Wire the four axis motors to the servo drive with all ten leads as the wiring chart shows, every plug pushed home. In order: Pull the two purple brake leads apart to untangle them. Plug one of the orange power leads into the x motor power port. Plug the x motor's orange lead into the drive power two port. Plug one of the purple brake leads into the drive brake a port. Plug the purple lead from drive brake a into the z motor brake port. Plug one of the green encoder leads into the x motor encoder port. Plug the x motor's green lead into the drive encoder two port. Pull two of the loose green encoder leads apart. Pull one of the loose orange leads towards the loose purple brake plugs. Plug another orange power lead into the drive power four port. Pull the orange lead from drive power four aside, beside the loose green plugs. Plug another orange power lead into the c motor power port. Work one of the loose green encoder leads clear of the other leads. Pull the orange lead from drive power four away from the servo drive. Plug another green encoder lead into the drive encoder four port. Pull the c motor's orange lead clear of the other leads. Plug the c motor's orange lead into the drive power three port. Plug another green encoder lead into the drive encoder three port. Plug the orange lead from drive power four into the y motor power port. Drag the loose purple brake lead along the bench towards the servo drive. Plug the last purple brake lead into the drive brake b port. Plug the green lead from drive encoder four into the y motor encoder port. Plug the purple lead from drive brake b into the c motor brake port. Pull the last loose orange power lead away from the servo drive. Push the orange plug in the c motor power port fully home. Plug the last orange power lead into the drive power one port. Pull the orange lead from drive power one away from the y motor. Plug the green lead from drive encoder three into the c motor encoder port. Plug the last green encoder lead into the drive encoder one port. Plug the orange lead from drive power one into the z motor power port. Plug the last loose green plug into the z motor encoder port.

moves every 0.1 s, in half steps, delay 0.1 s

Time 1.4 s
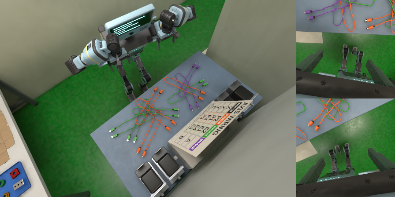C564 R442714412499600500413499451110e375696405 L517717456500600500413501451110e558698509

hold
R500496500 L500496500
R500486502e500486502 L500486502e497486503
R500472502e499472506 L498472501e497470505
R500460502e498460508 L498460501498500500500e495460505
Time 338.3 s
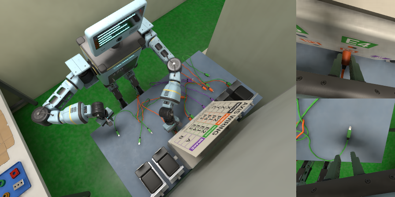C564 R417767335507600495443500418026e337711327 L530791320533586462424500435019e529720412

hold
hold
R503502497500498500489
R506502501500492500500 L511500490
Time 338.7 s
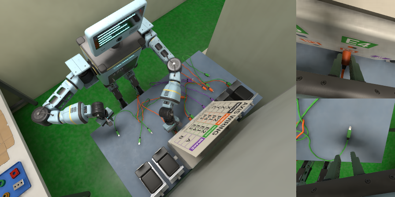C564 R417767335507600495443500418026e337711327 L530791320533586462424500435019e529720412

R513504507500484500500 L506500493497498497512
R522506518500474498500 L503500497
R531506526499464498500 L495502503498500500500e504492501
R533506533499456498500 L494498507
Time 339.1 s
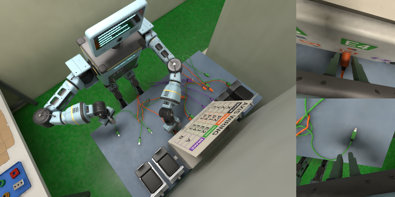C564 R422768338509600496460500408015e341712325 L530791320534586461424500435031e529719412

R535506535499454496500 L497494505
R535506533499454496500 L494484507
R533506533499454496500 L490470514
R535506535501454496500e537502482 L487456530498500500500
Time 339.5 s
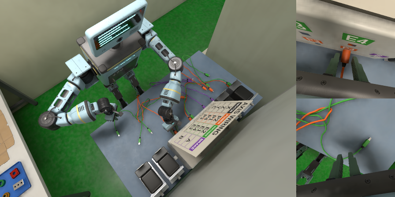C564 R429770346512599499494500400015e349713321 L528787322534585461424500435031e531716414

R535506535501454496500e541500483 L487448546
R533506535501454496500e543504486 L495452561499500498500
R533508535501454496500e543506486 L505462571497500497500
R533506533501454496500e547504487 L510468577497500497500
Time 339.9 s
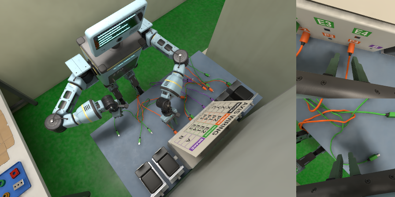C564 R436771354514599505530500404015e359714317 L527777334535584458424500435031e541708423

R535506535501454496500 L511470581497500495500
R534506537503454497500 L512470583495502495500
R533506535503454497500 L513468581495502497500e539470567
R531508534503454497500 L513470581497500497500
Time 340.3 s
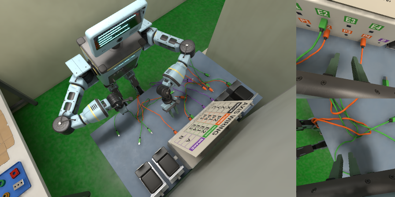C564 R444772362514598511561500421015e370715315 L529770352537581454423499436031e551702437

R530508536503454497500 L515472582499500498500
R528512538502454499500 L521482583
R527514540500454498500 L527488581502500500500e528486579
R525518541500454500500 L533498582505500503500e523490582
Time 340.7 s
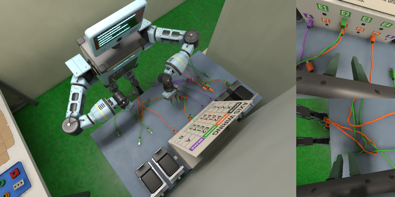C564 R450775370510598517585500447015e382718314 L534765370538580454423500436031e558698454

R521520542500454500500 L536500581507498506500e520494587
R521520540500456500500 L538502581509498506500
R521520540500456500500 L538504579509500506500
R521520542500454500500 L536506579507500506500
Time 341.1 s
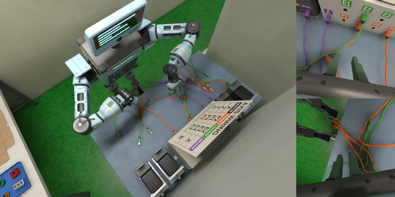C564 R455780379504598520598501479015e396721316 L542766388535584459423500436031e561698474

R522518543500454500500e565508512 L532502572507500506500
R521518538500456500500e562506515 L524502553505500503500
R519518533500458500500e555508518 L516502535503500503500
R514514526500468500500 L508500516
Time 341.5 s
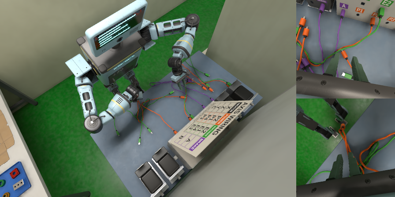C564 R459783387497598520600501509015e406722318 L547766399532586461423500436031e561700487

R508510516502480500500
R504504507
R501500502
hold
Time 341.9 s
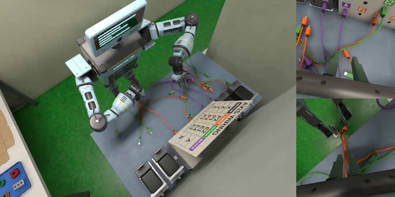C564 R460785390494598520598501522015e412724321 L547766401532587462423499436031e561701490

hold
R499502496498502500497
R499508489498506500500
R498514483500512500500
R497518479500516500500
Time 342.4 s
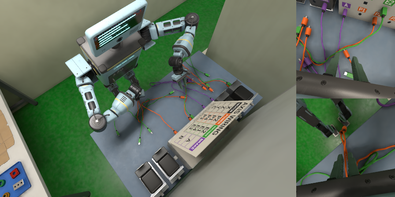C564 R460785389495598520598501520012e412724320 L547766401532587462423499436031e561701490

R497520477500518498500
R497522477500518498500
R498526481500514500500
R499528487500510500500
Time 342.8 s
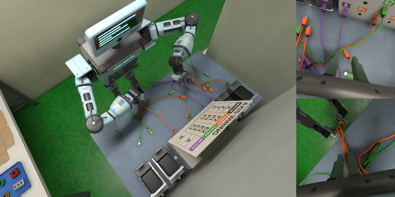C564 R460790384498598520600500507012e406726319 L547766401532587462423499436031e561701490

R499526494
R501522496
R500514500
R500508500
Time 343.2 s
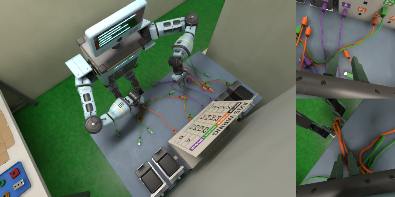C564 R460795382499598521600500503012e404729319 L547766401532587462423499436031e561701490

hold
hold
R500500500500500500488
hold
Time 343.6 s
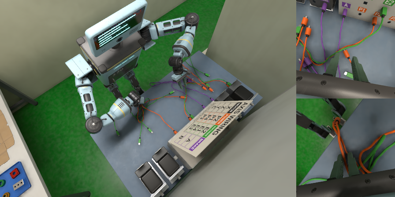C564 R460796382499598521600500503012e404730319 L547766401532587462423499436031e561701490

hold
hold
hold
hold
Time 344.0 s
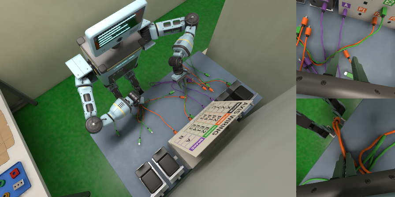C564 R460796382499598521600500503004e404730319 L547766401532587462423499436031e561701490

hold
hold
hold
hold
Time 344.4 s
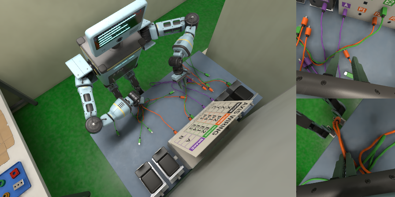C564 R460796382499598521600500503004e404730319 L547766401532587462423499436031e561701490

hold
hold
hold
hold
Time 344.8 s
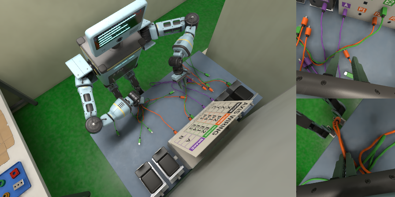C564 R460796382499598521600500503004e404730319 L547766401532587462423499436031e561701490

R500492502500506500500
R498480501500512500500
R498462501498520501500
R498448501498528501500
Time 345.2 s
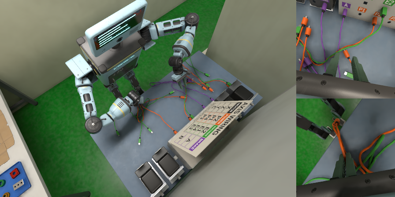C564 R459794383500598521600500499004e403729319 L547766401532587462423499436031e561701490

R497442503498534501500e498466491
R496440501498536500500
R495438495498538501500
R497438489498540501500
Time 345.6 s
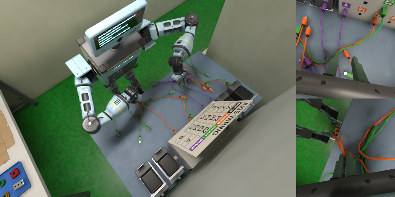C564 R459782383505598518597500474004e403723317 L547766401532587462423499436031e561701490

R496440483498542501500
R495442478498542501500
R494442476497544503500
R494444474497546503500
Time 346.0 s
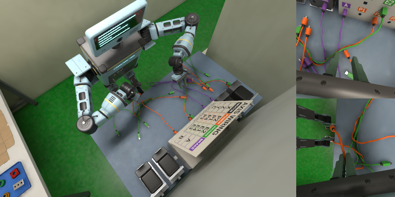C564 R457767379509599513582500442004e398713315 L547766401532587462423499436031e561701490

R494450468497546503500
R492458459497548503500e467466494
R490466448497550503500e458472494
R487474443497552503500e457476498
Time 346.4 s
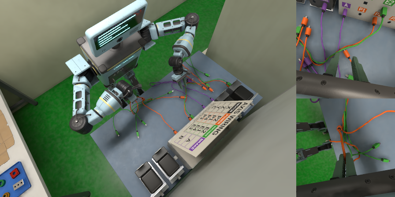C564 R456757370511599507555500417004e392706314 L547766401532587462423499436031e561701490

R487478443497550503500
R489478446497546503500
R491484461500536502500
R496490476500522502500
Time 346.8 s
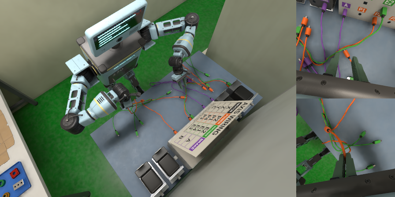C564 R453752359510599502522500403004e383703314 L547766401532587462423499436031e561701490

R499494487500510502500
hold
hold
hold
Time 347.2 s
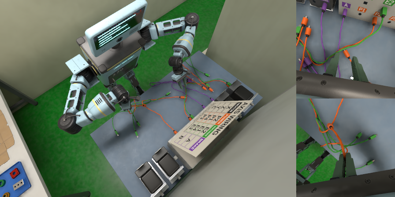C564 R453751356509600501515500401004e383703314 L547766401532587462423499436031e561701490

hold
hold
hold
hold
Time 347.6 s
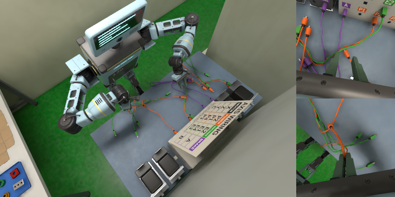C564 R453751356509600501515500401004e383703314 L547766401532587462423499436031e561701490

hold
hold
hold
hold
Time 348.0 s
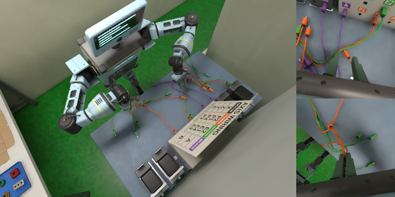C564 R453751356509600501515500401004e383703314 L547766401532587462423499436031e561701490

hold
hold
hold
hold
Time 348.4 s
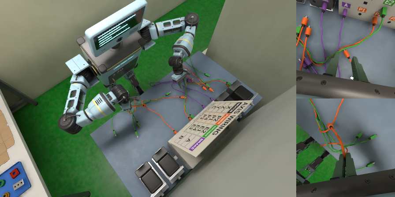C564 R453751356509600501515500401004e383703314 L547766401532587462423499436031e561701490

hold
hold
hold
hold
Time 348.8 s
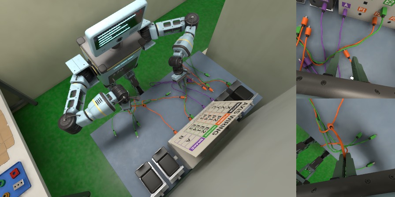C564 R453751356509600501515500401004e383703314 L547766401532587462423499436031e561701490

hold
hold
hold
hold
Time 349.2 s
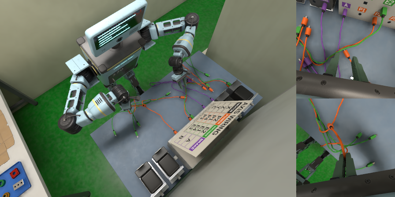C564 R453751356509600501515500401004e383703314 L547766401532587462423499436031e561701490

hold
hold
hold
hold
